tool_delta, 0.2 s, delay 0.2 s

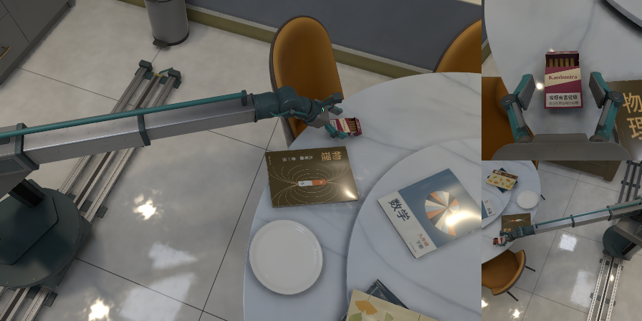R 337 952 637, 84 55 4, 5 0 -100, 80. Base. Camera 1748, 1 89 47, 100 -1 0

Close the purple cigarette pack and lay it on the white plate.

R495500509500500500470
